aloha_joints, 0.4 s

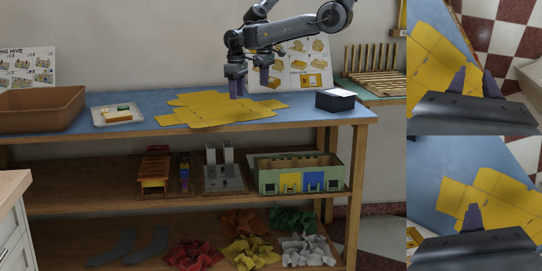R joints 41 27 -85 86 -65 -41 166, 342 -112 980, 0 0 -100, 46 89 0, 0. L joints 9 -3 -23 73 -8 -83 3, 445 74 980, 0 0 -100, 46 89 0, 40. Torso joints 753. Base. Camera 333 1635 1392, 15 -93 -34, -99 -14 -5
[0.162, -0.047, -0.394, 1.274, -0.135, -1.440, 0.047, 0.42, 0.717, 0.471, -1.478, 1.508, -1.139, -0.713, 2.893, 0.00, 0.753, 0.000, 0.000, 0.000]

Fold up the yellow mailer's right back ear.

[0.161, -0.047, -0.392, 1.275, -0.136, -1.441, 0.047, 0.42, 0.717, 0.470, -1.478, 1.508, -1.139, -0.712, 2.893, 0.00, 0.753, 0.078, 0.030, -0.227]
